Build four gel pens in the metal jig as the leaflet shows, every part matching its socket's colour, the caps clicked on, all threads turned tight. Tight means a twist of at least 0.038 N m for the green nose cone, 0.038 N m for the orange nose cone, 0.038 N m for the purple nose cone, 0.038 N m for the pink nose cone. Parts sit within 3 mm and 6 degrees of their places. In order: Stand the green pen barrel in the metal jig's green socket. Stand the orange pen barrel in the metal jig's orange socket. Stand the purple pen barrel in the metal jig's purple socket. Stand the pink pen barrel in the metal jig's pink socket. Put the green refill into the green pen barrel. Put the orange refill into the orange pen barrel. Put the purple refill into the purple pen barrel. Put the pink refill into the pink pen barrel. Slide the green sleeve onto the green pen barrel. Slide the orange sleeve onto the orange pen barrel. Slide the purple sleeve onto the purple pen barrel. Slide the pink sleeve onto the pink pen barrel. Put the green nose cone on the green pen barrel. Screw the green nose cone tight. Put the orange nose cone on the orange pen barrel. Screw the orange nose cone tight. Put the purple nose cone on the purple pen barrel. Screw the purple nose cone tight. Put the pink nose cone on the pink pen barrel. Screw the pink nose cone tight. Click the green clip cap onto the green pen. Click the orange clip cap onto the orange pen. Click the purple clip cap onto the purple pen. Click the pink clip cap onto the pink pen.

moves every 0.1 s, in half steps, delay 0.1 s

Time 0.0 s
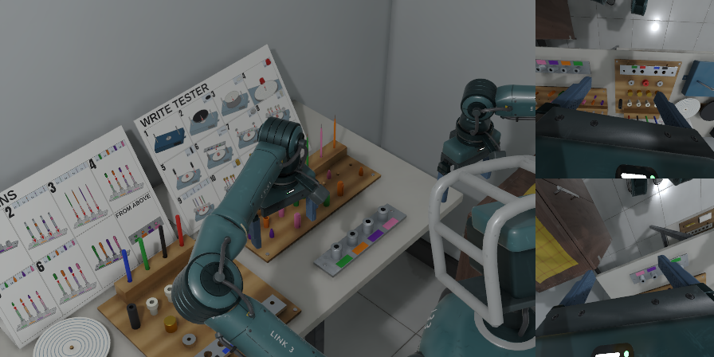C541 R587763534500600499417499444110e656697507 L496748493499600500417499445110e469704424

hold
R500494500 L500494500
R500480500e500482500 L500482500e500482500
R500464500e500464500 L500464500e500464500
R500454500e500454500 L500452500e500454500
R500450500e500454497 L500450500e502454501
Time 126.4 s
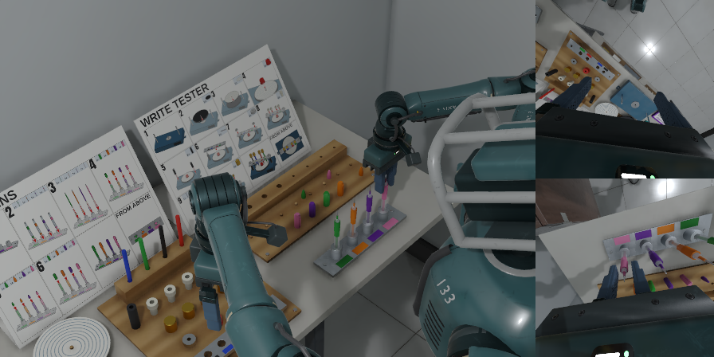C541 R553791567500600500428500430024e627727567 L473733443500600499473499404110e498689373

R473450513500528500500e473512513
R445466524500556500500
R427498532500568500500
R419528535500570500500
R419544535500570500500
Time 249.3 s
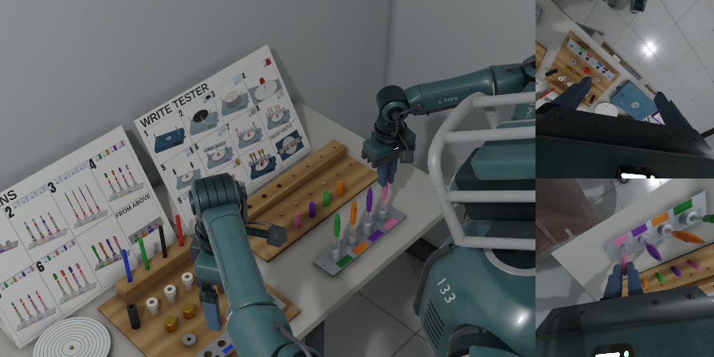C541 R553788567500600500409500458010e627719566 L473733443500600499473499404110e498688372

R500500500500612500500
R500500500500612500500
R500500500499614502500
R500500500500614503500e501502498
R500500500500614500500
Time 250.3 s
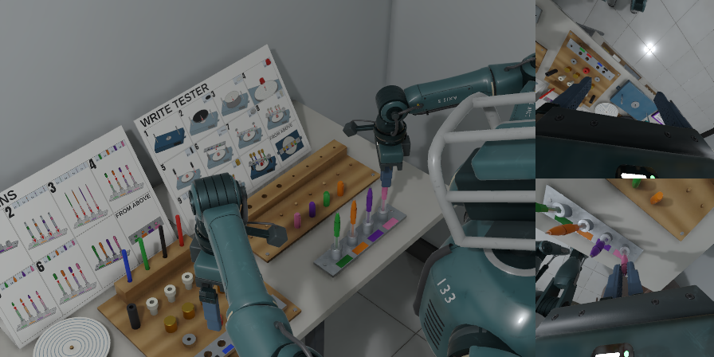C541 R553788567501600500509500600010e626718566 L473733443500600499473499404110e498688372

R500500500500612500500
R500500500499612502500
R500500500500614500500
R500500500500614500500
R500500500500606500500e499506502
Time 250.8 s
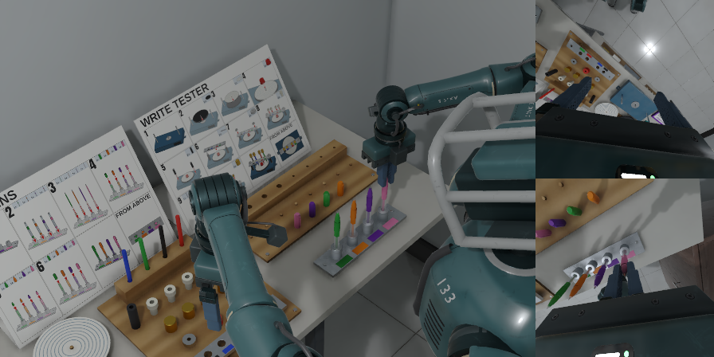C541 R553788567501600500591500542011e627718566 L474733443500600499473499404110e498688372

R500500500500566500500
R500500500500524500500
hold
hold
R500500500500474500500
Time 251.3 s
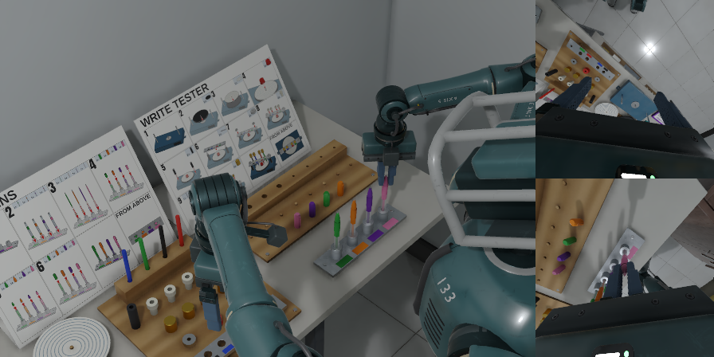C541 R553788567501600500600499503010e627718566 L473733443500600499473499404110e498688372

R500500500500452500500
R500500500500464500504
R500500500500486500514
hold
hold
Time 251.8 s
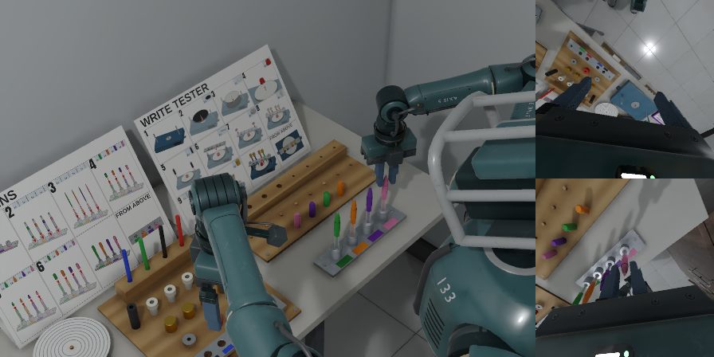C541 R553788567501600500596500527023e627718566 L473733443500600499473499404110e498688372

hold
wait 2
R500482500500500500508
R496464502500494500500
R479462508500458500500
R459474517500418500500
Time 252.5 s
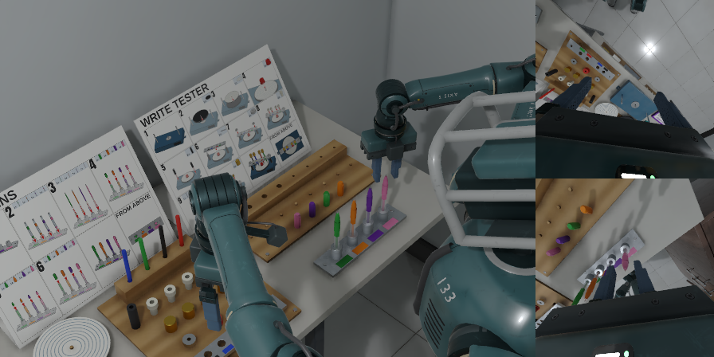C541 R553783568500600500595500532032e627718566 L474733443500600499473499404110e498688372

R443496522500400500500
R439518524500398500500
R439532524500396500500
R443536522502396501500
R445542521502396501500
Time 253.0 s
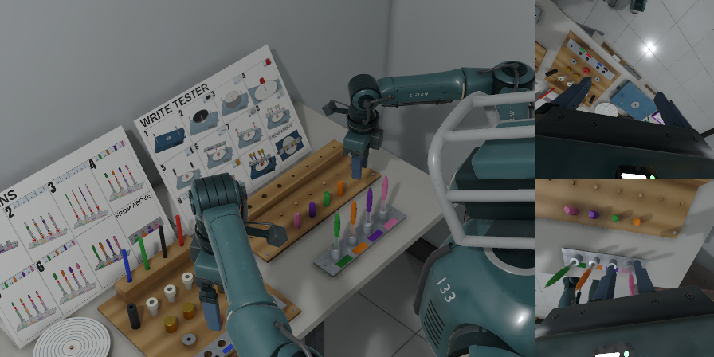C541 R538786574500600499531500595032e614726572 L474733443500600499473499404110e498688372

R448546521501396498500
R452550519501396498500
R456552517500402500500
R464552514500424500500
R471548512502450501500
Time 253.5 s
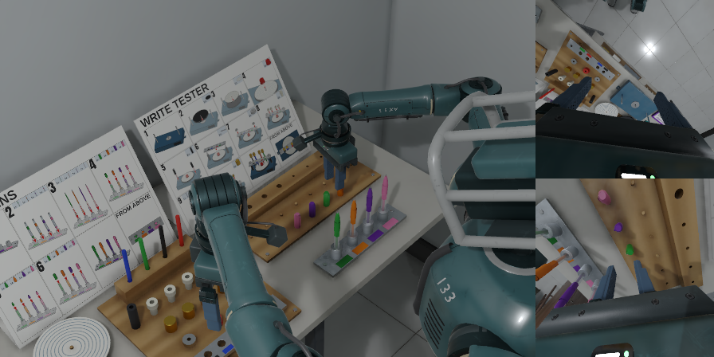C541 R525799579501600500442501582032e600737574 L473733443500600499473499404110e498688372

R483528507502476501500
R495510503
R500500500
hold
hold
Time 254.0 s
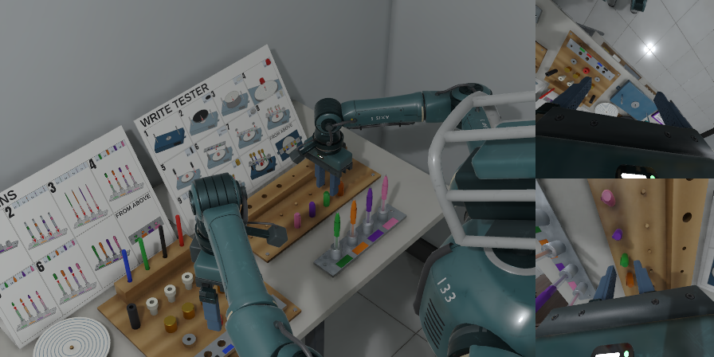C541 R522805580501600500430500571032e595741574 L474733443500600499473499404110e498688372

hold
R500518500
R498538499
R500546497
R500538500
R500522500
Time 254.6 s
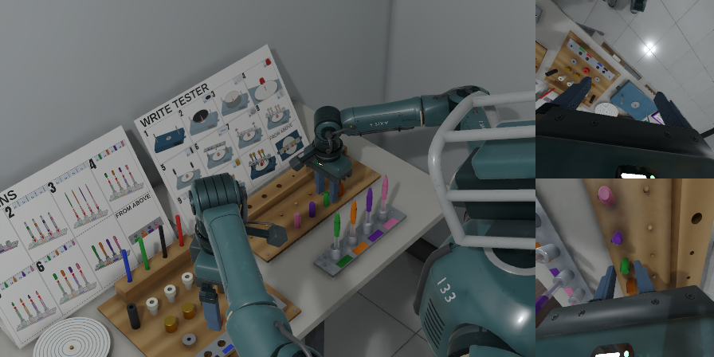C541 R522811580501600500430500572032e595742574 L473733443500600499473499404110e498688372

hold
hold
R500500500500500500468
hold
hold
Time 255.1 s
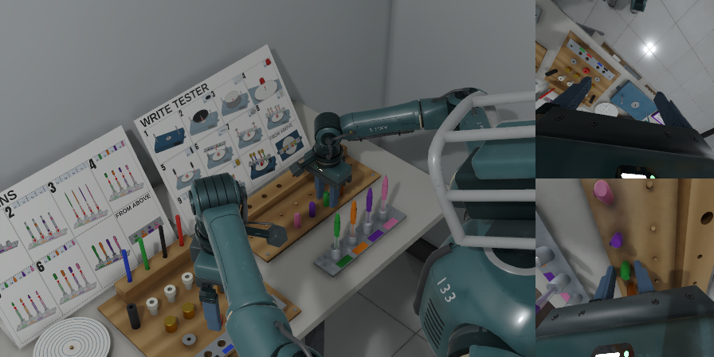C541 R522814580501600500430500572031e594743574 L474733443500600499473499404110e498688372

hold
hold
hold
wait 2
R500482500
R498462499500496500500
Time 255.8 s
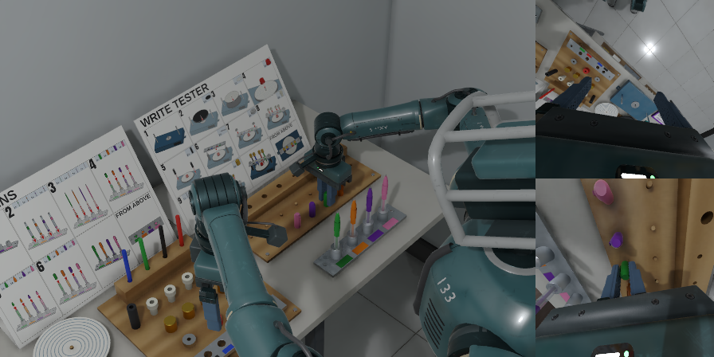C541 R522814580501600500430500572016e594743574 L474733443500600499473499404110e498688372

R501444493500472500500
R503432484500448500500
R504430471500436500500
R503434460500434500500
R504442453498434499500
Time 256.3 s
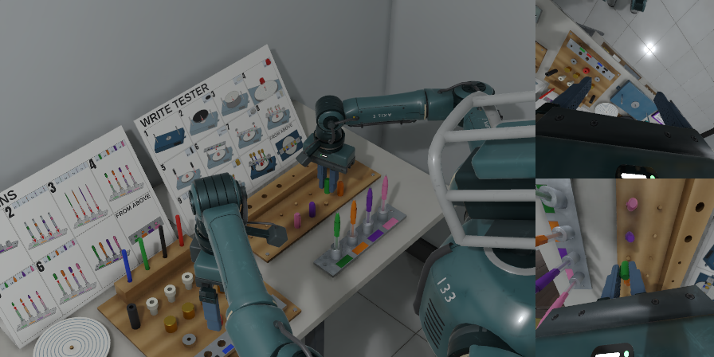C541 R522799576500600500411500545016e597739574 L474733443500600499473499404110e498688372

R503446447498434499500
R505450443500434500500
R506454439500434500500
R506458436498434499500
R505462433498436499500e485492502
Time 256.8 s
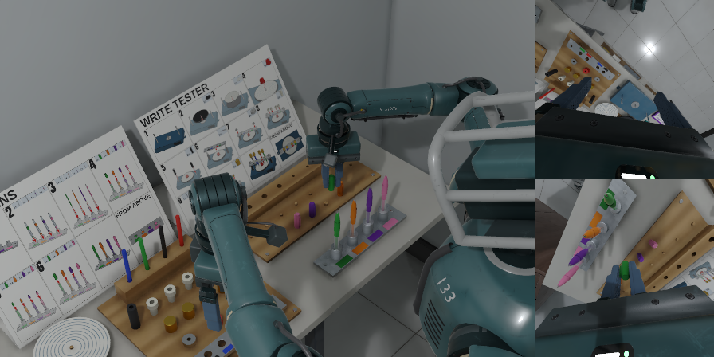C541 R523784562500600500401500485016e596737574 L474733443500600499473499404110e498688372

R505468430498436499500e480496501
R507474432498440499500
R507486434500456500500
R503496444500476500500
R502500467
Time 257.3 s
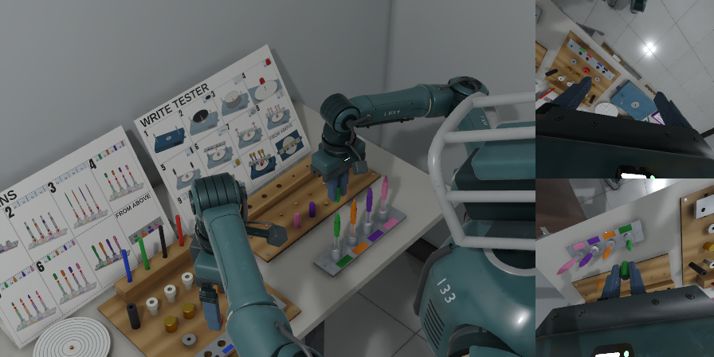C541 R524776543500600499424500435016e591737574 L474733443500600499473499404110e498688372

hold
R500502500500500500500
R500502500
hold
hold
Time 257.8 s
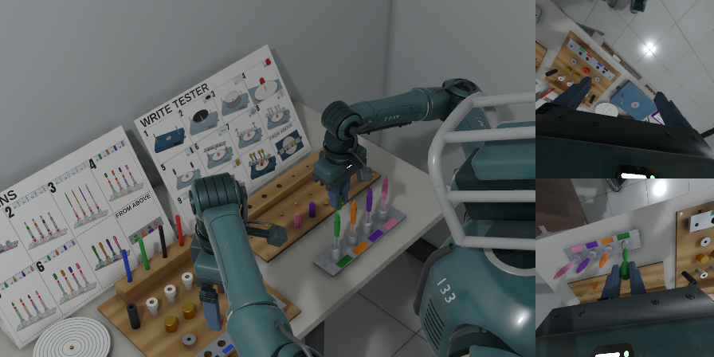C541 R525777539501600499427500432016e589738574 L474733443500600499473499404110e498688372

hold
R500518500
R500536500
R500538500
R499532502
R500528500
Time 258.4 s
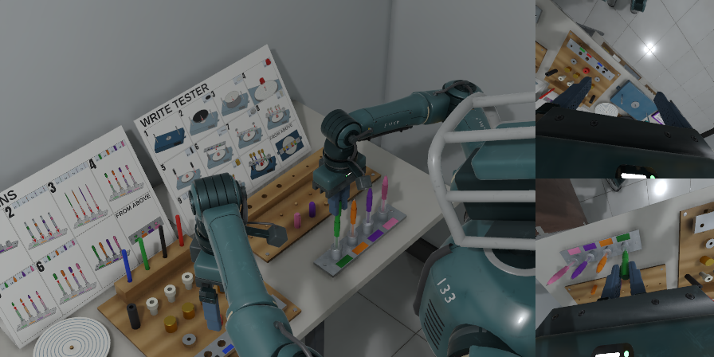C541 R525782539501600499427500432016e589739574 L473733443500600499473499404110e498688372

R500524500
R500518500
R500520500
R500528500
R500530500
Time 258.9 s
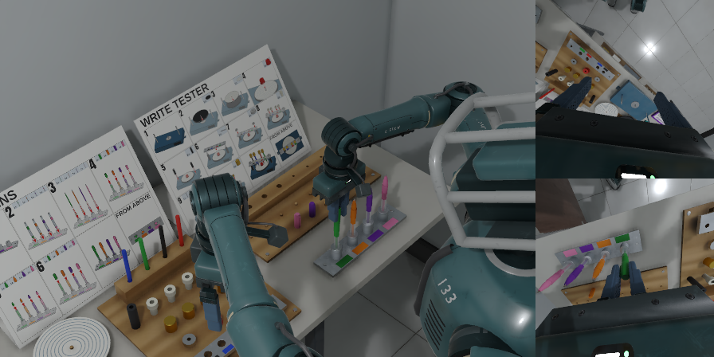C541 R525786539500600500427500432016e590740574 L474733442500600500473500404110e498688372

hold
R503530500
hold
hold
R503516500
R503506500
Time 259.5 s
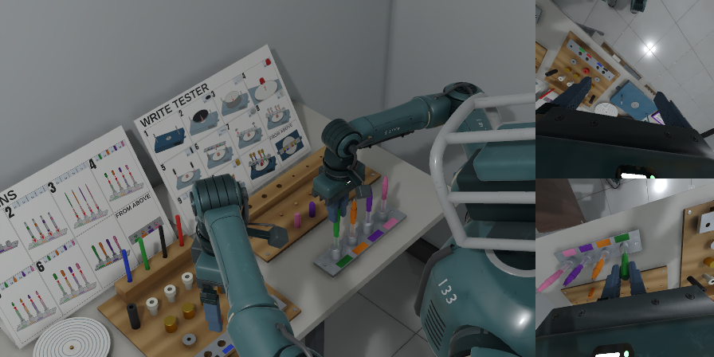C541 R524787539499600500427500432016e590740574 L474733442500600500473500404110e498688372

R502504501
R501504498498500499516
R501504498
hold
hold
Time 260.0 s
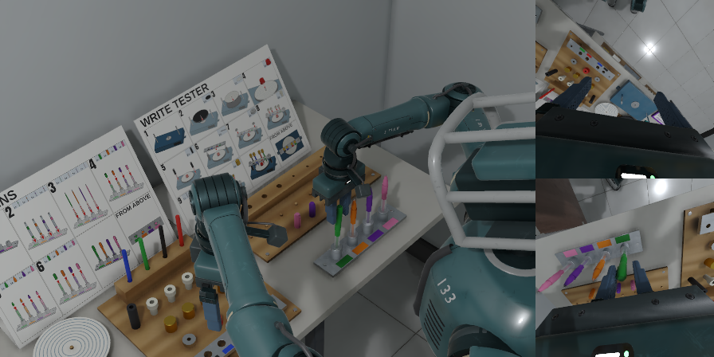C541 R525787539500600499427500432031e590740574 L474733443500600500473499404110e498688372

hold
hold
hold
hold
R500474500
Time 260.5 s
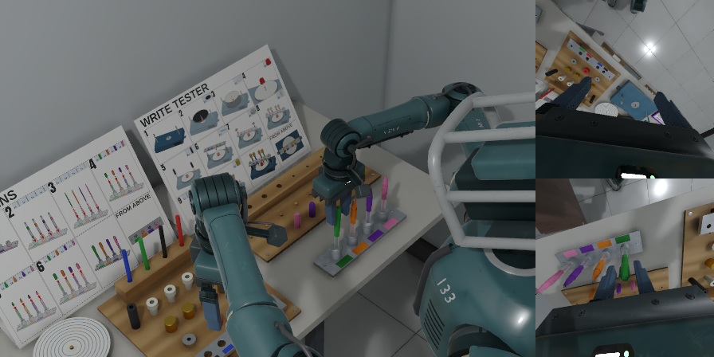C541 R525787539501600499427500432032e590740574 L474733443500600499473499404110e498688372

R500448506500504500500
R503446524500526500500
R506462548500552500500
R507490568500566500500
R508516573500566500500
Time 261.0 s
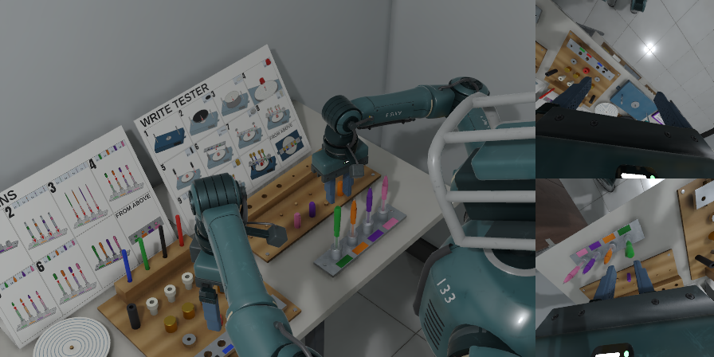C541 R525777546500600499412500453032e592737574 L473733443500600499473499404110e498688372

R508532576500566500500
R508538576500566500500
R508540573502566501500
R508544570502566501500
R507548568500566500500
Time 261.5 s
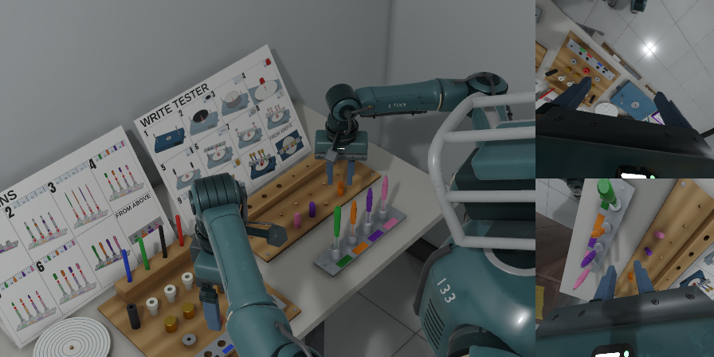C541 R528786566500600500401500514032e601734574 L474733443500600500473499404110e498688372

R506550566500566500500
R504550565500564500500
R506552563500562500500
R506550553502542501500
R504542541502522501500
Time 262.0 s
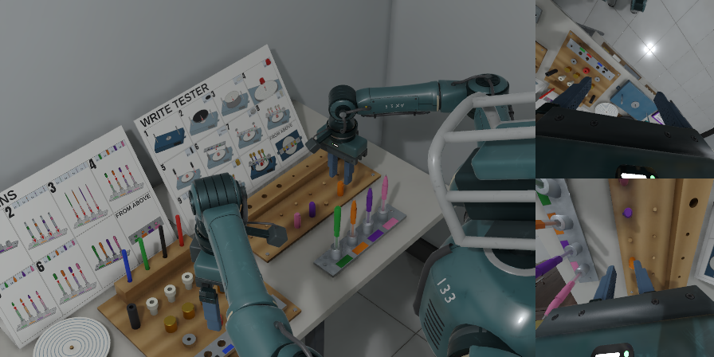C541 R530800584501600499426501567032e603735574 L473733443500600499473499404110e498688372

R503524524
R501508508
hold
hold
hold
R500520500
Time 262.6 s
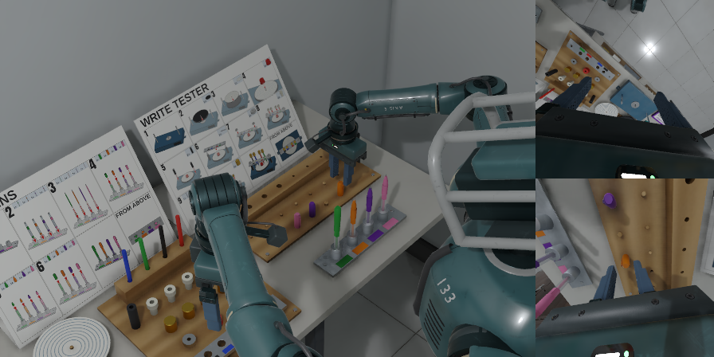C541 R530804588500600500430500572032e602736574 L473733443500600499473499404110e498688372

R500540503
R500546503
R500538500
R501524498
hold
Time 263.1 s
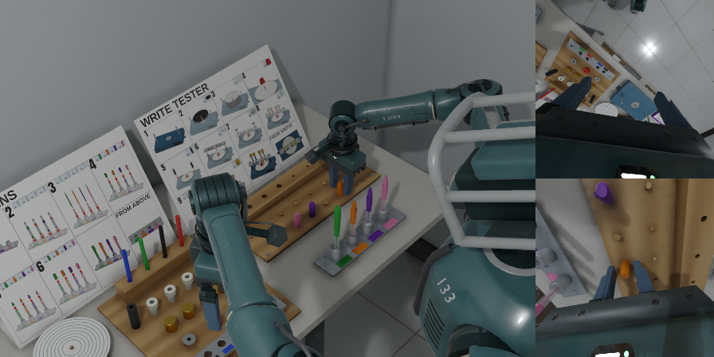C541 R531813589500600500430500571032e601738574 L473733443500600499473499404110e498688372

hold
R500498500500500500468
hold
hold
hold
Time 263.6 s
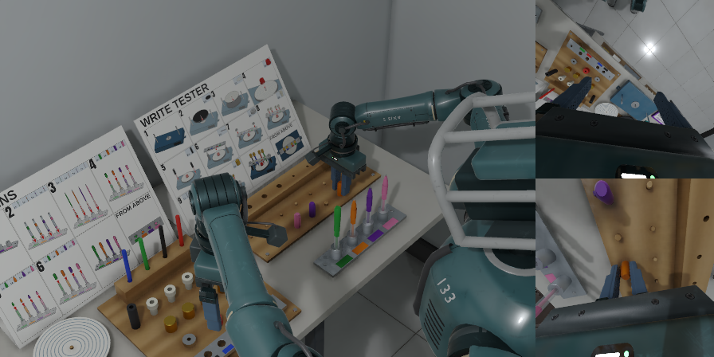C541 R531814589500600500430500571016e601739574 L474733443500600499473499404110e498688372

hold
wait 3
R500484500
R500464500500496500500
R501444493500474500500
R502432483500448500500
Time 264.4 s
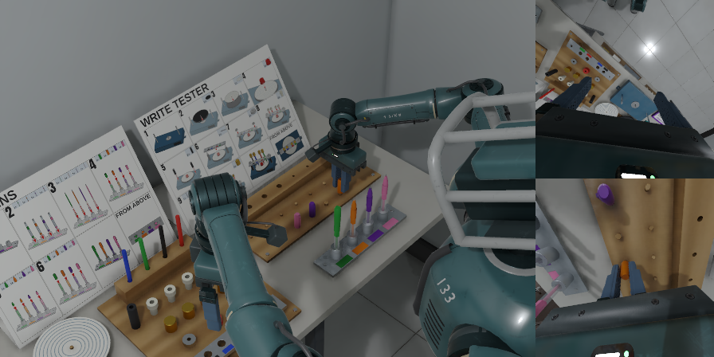C541 R531810589500600500429500571016e602737574 L473733443500600499473499404110e498688372

R504430471500436500500
R504436461498434499500
R505442454498434499500
R505444449500434500500
R506450444500434500500
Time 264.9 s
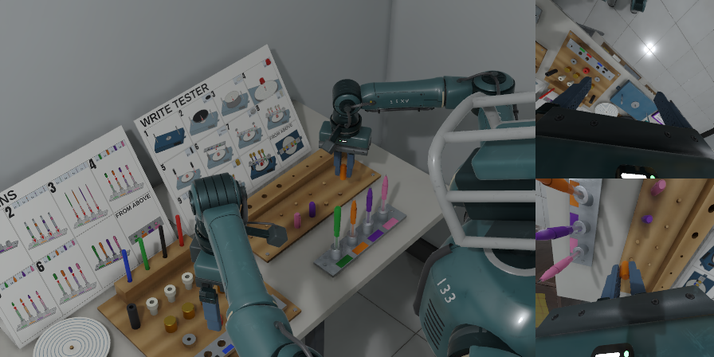C541 R531792580500600500402500522016e606733574 L473733443500600499473499404110e498688372

R507454440500436500500
R507458437498436499500
R507462434498434499500
R507468432498434499500
R507474432500438500500
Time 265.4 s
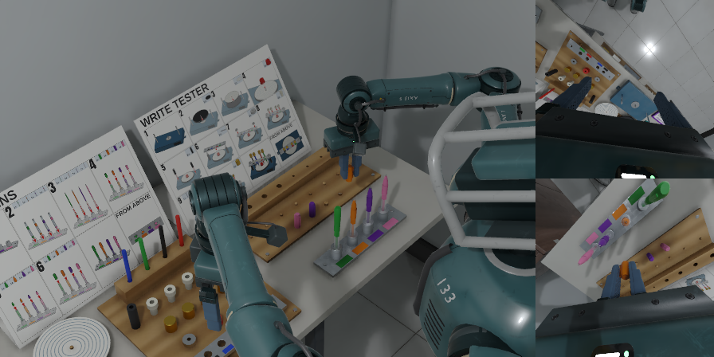C541 R533780564500600499408500461016e607731573 L474733443500600499473499404110e498688372

R507486434500456500500
R506496444500476500500
R502500467
R501500487498498499500
hold
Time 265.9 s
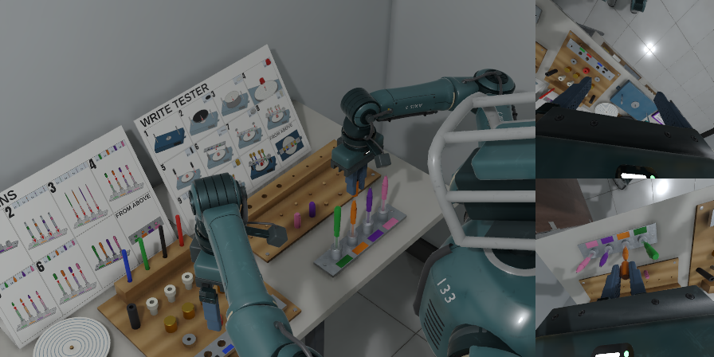C541 R534776548500600499427500432016e604732574 L474733443500600499473499404110e498688372

hold
hold
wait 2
R500504503
R500508503
R500520503
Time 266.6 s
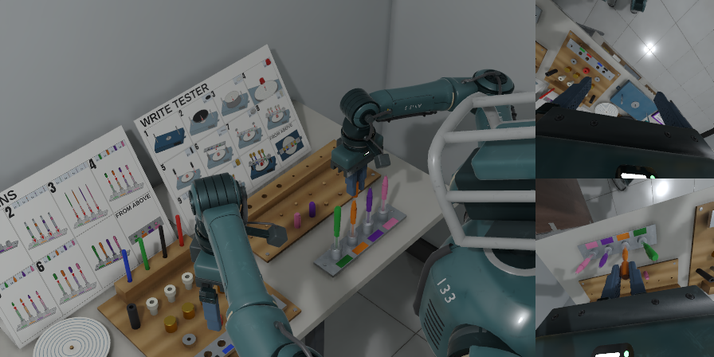C541 R534777548501600499427500432016e604733574 L474733443500600499473499404110e498688372

R499530502
R500534500
R500532500
R500528500
R498522499
